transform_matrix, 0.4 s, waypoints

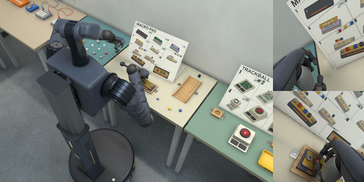R 452 -61 28, 0 0 -100, 100 -5 0, 3, tips 18 33 107, 18 58 108, 6 45 62, -10 42 56, -22 42 51. L 537 189 113, 1 0 -100, -99 -15 0, 17, tips 17 -24 106, 17 -70 108, 6 -43 74, -10 -40 66, -21 -39 59. Base. Camera -413 -671 1236, 50 37 -78, 59 -80 -1
right matrix: 0.046 0.999 0.002 0.452 0.999 -0.046 -0.002 -0.061 -0.002 0.002 -1.000 0.028; gripper: 0.003; thumb: 0.018 0.033 0.107; index: 0.018 0.058 0.108; middle: 0.006 0.045 0.062; ring: -0.010 0.042 0.056; little: -0.022 0.042 0.051
left matrix: 0.146 -0.989 0.005 0.537 -0.989 -0.147 0.000 0.189 0.001 -0.005 -1.000 0.113; gripper: 0.017; thumb: 0.017 -0.024 0.106; index: 0.017 -0.070 0.108; middle: 0.006 -0.043 0.074; ring: -0.010 -0.040 0.066; little: -0.021 -0.039 0.059
base: 0.000 0.000 0.000

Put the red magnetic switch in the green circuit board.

right matrix: 0.046 0.999 0.002 0.451 0.999 -0.046 -0.002 -0.062 -0.002 0.002 -1.000 0.023; gripper: 0.000; thumb: 0.018 0.039 0.103; index: 0.020 0.051 0.104; little: -0.021 0.041 0.051
left thumb: 0.018 -0.024 0.106
